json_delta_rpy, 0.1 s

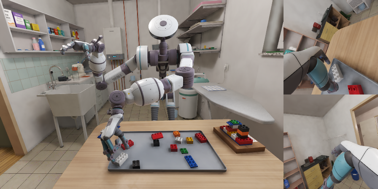R 567 -548 495, 82 20 -54, 45 -80 39, 119, tips 21 -14 152, 30 130 154, 6 130 155. L 887 -232 51, 20 43 -88, -92 40 -2, 52, tips 21 -7 153, 21 -106 154, 9 -54 92. Camera 1380 -53 482, -95 -12 -29, -11 99 -5

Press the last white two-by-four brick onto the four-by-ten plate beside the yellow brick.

{"left": {"position": {"x": -0.1, "y": 0.0, "z": -5.4}, "grip": 0.39, "thumb": {"thumb_x": 0.0, "thumb_y": -1.2, "thumb_z": 0.0}, "index": {"index_x": 0.0, "index_y": 1.6, "index_z": 0.0}}}
